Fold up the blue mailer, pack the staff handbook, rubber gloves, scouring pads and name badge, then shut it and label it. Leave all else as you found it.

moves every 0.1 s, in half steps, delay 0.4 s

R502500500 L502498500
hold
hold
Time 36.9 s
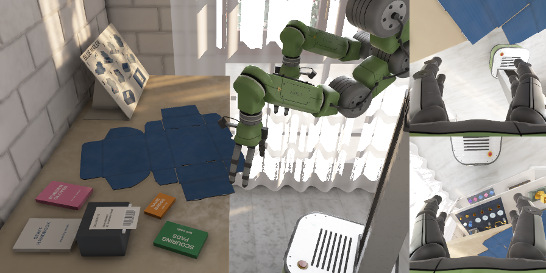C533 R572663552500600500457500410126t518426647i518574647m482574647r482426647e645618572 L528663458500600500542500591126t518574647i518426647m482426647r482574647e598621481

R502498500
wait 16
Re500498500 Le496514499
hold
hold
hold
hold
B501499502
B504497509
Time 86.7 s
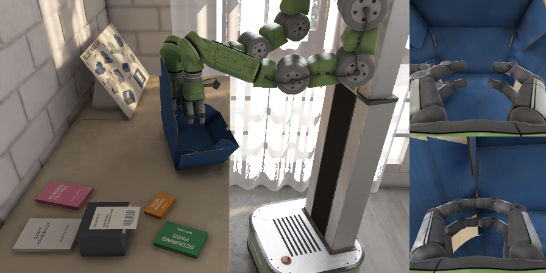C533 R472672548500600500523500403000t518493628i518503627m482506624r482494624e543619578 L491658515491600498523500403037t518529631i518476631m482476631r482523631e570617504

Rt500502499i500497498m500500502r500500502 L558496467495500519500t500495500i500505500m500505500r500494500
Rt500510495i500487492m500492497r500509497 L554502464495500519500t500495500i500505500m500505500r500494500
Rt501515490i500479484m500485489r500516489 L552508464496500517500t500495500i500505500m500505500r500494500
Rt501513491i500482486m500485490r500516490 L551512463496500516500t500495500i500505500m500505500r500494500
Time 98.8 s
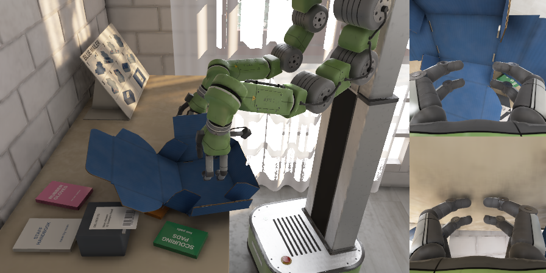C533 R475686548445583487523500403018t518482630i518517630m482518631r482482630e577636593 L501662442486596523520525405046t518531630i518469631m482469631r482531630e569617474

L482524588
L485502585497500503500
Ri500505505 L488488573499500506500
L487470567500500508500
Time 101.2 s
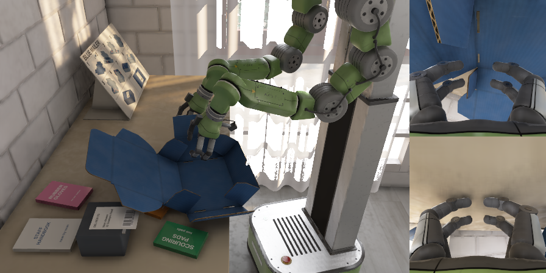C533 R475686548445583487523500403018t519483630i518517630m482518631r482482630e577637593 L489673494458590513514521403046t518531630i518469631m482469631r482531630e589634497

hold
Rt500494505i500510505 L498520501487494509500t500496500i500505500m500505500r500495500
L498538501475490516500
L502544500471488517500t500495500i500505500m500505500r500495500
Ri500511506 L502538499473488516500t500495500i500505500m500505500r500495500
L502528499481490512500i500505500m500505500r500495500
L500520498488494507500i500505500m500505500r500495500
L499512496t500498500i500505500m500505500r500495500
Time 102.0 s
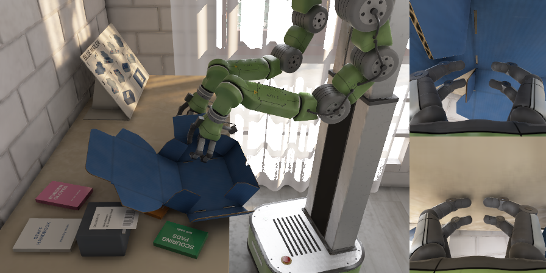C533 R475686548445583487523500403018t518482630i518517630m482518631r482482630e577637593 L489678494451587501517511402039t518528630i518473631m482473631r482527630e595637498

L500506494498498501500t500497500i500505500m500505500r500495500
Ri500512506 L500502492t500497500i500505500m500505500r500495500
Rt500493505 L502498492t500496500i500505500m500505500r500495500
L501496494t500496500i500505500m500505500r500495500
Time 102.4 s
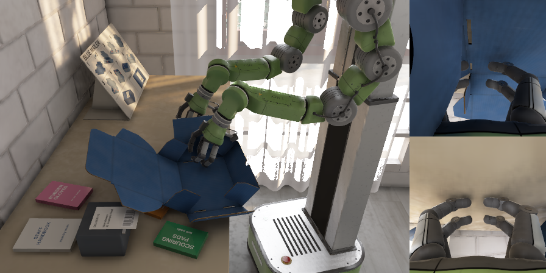C533 R475686548445583487523500403018t518482630i518517630m482518631r482482630e577637593 L489683493446583488522500403029t518523631i518479631m482478631r482522630e599639499

L500498494t500496500i500505500m500505500r500495500
L500498494t500496500i500505500m500505500r500495500
L500498492t500496500i500503500
Ri500513507 L500498494t500496500
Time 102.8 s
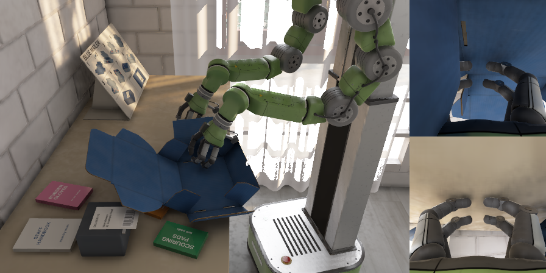C533 R475686548445583487523500403019t518482630i518517630m482518631r482482630e577637593 L489683492445583487523500403017t518519631i518485631m482485631r482515630e600639499

L499498496t500495500
Lt500499499i500503499m500503499r500498499
Lt500497497i500507496m500507496r500493496
Lt500499500i500499500m500499500r500500501
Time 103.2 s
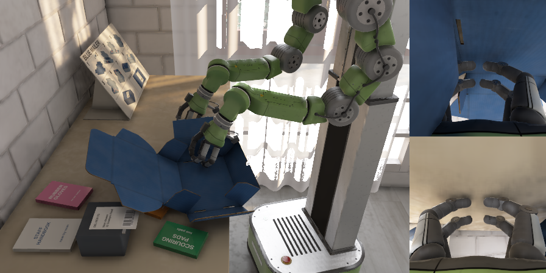C533 R475686548445583487523500403019t518482630i518517630m482518631r482482630e577637593 L490682490445583487523500403008t518514631i518490631m482490631r482510630e600638499

Rt500493504 Li500498501
R503522503t500490504i500517506m500503500r500497500 L498504500t500503502i500493502m500494502r500506502
R503512503t499482505i500525505m500509500r500491500 L498512500t500508501i500490501m500491501r500509501
R505504503t500480503i500528504m500509500r500491500 L500522500r500508500
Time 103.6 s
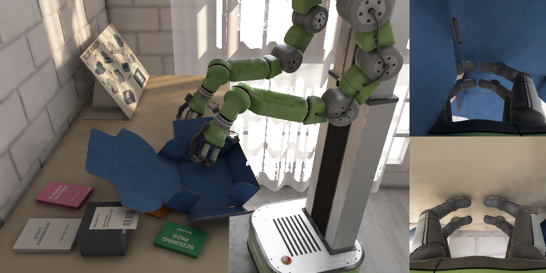C533 R475686548445583487523500403019t518482630i518517630m482518631r482482630e577637593 L490682490445583487523500403001t518510629i518494628m482493629r482507629e600638499

R504496501t500483502i500524503m500507500 L500526500i500495500
R502482500500500500500t500490502i500507501m500502500r500498500 L500526500
R502442500501500496500t500507499i500484495m500493497r500507497 L502524500
R502402500502500490500t500518496i500468489m500484493r500516493 L504528501i500498502
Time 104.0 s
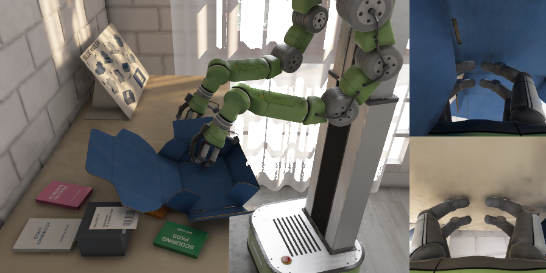C533 R476685548446583487523500403038t518473632i518527632m482523631r482477631e577636593 L489683490445583487523500403014t518515631i518485630m482486631r482514631e600639499

R504402501503500488500t500523492i500466484m500477488r500523488
R504424501503500488500t500513494i500481491m500486493r500514493 L504528499t501501503i500498503
R504446501502500490500t500494501i500515507m500516506r500485507 Li500498504
R502462500r500480509 Lt501501504i500497504
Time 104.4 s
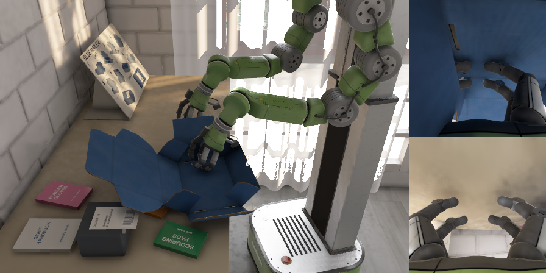C533 R477674548448585488523500403038t518470632i518525629m482520628r482480628e575634592 L489685490445582487523500403018t518518629i518483629m482482631r482518631e600639499

R500480500501502496500i500518508r500482507
Rm500507502 Li500497505
Rt500499501r500497501 Lt500501505i500496505
Lt500502505
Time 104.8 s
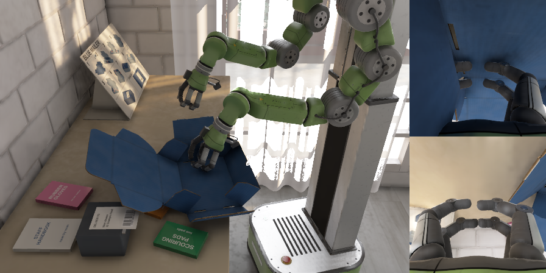C533 R478662549453588489523500403022t518477629i518516626m482516627r482484627e572630590 L489685490445583487523500403018t519518629i518483629m482482631r482518631e600639499

Rt501500500
Rt500500499 Lt500502505i500495505
R496502499
R494502499 L504530501t500503505
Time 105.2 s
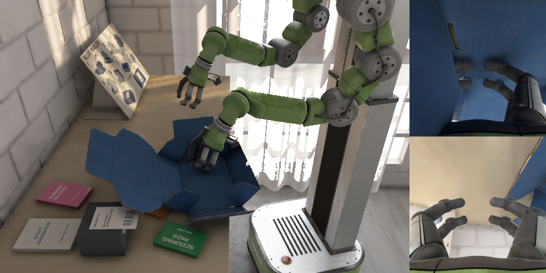C533 R478661549454588489523500403040t518472631i518528631m482528630r482472631e571629590 L489685490445583487523500403018t519517629i518483629m482482631r482518631e600639499

R494504499
Li500494505
hold
Lt500504506i500494506
R498498508501500496500 L504528501t500509506i500488506m500495500r500504500
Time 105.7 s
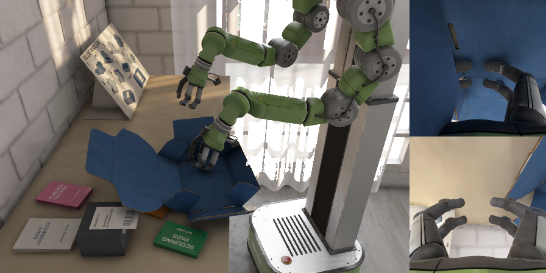C533 R478661549454588489523500403040t518472630i518528631m482528630r482472631e570629590 L489685490445583487523500403018t518517630i518483630m482482631r482518631e600639499

R502492540503500488500 L504518501t500516506i500481505m500490500r500510500
R506486567505500481500 L504508501t500519506i500478505
R508484574506500477500 L502500499t500520505i500478504
R508484560505500479500e484470504 L502482499500500498500t500515504i500483502e504502501
R506490534e489482501 L504438499501500494500t500507502i500500499m500502499r500498499e485490500
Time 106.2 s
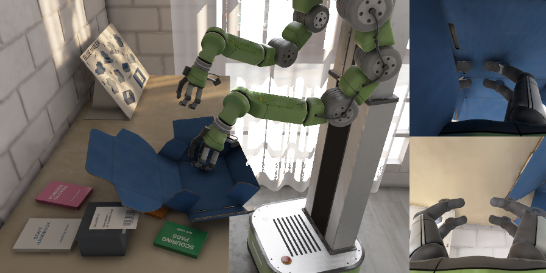C533 R478660550456589490523500403040t518472630i518528631m482528630r482472631e570629590 L489685490445583487523500403018t518518630i518483630m482480631r482520631e600639499

Re496490501 L504396501502500490500t500490496i500520492m500511495r500488495e485490500
R504500501500500498500 L510388501503500486500t500479492i500532486m500520490r500480490
L519402490502500482500t500495496i500500499m500496501r500504501
L535434459504500476500t500500499i500494504m500492505r500508505
